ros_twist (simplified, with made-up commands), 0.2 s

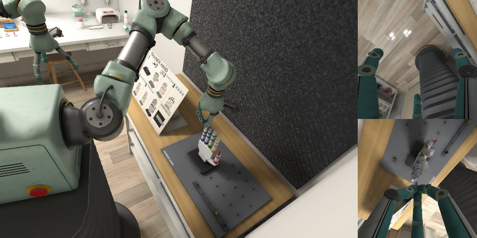R 151 -586 256, 0 0 -100, -29 96 0, 0, tips 0 -8 147, 7 4 146, -5 4 147. L 482 -13 337, 0 0 -100, 0 -100 0, 142, tips 0 82 147, 71 -41 147, -71 -41 147. Base. Camera -326 -276 820, 65 -26 -71, -27 -96 11

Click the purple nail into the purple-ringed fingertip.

right_twist: {linear: {x: 0.003, y: -0.007, z: -0.013}, angular: {x: 0.00, y: 0.00, z: 0.00}}
right_gripper: {position: 0.001}
right_thumb: {thumb_x: 0.000, thumb_y: 0.000, thumb_z: 0.000}
right_index: {index_x: 0.000, index_y: 0.000, index_z: 0.000}
right_middle: {middle_x: 0.000, middle_y: 0.000, middle_z: 0.000}
left_twist: {linear: {x: 0.000, y: -0.002, z: 0.000}, angular: {x: 0.00, y: 0.00, z: 0.00}}
left_gripper: {position: 0.142}
left_thumb: {thumb_x: 0.000, thumb_y: 0.000, thumb_z: 0.000}
left_index: {index_x: 0.000, index_y: 0.000, index_z: 0.000}
left_middle: {middle_x: 0.000, middle_y: 0.000, middle_z: 0.000}
cmd_vel: {linear: {x: 0.000, y: 0.000}, angular: {z: 0.00}}
